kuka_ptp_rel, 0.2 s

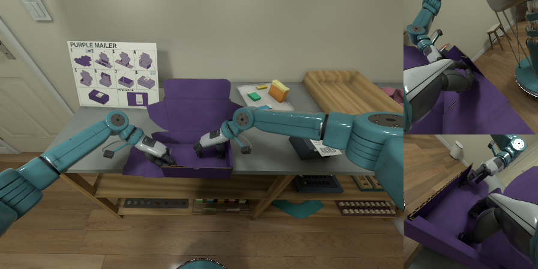R joints 82 24 -100 76 106 -40 -44, 510 -31 817, 1 0 -100, 10 99 0, 52, tips 15 13 124, 21 81 125, 4 81 125. L joints 54 35 -56 74 102 -75 -76, 468 143 811, -10 -16 -98, 15 97 -17, 0, tips 33 -78 95, 29 -110 121, 5 -40 64. Torso joints 294. Base. Head 0 49. Camera 150 0 1347, 66 0 -75, 0 -100 0

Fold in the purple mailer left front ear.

R: PTP_REL {A1 -0.05, A2 0.03, A3 0.06, A4 -0.07, A5 0.08, A6 -0.04, A7 -0.15}
R: GRIP(51.0)
L: PTP_REL {A1 -2.93, A2 5.36, A3 2.62, A4 5.22, A5 -0.61, A6 5.25, A7 4.06}
L: SET_index({index_x -0.7, index_y -0.9, index_z -0.5})
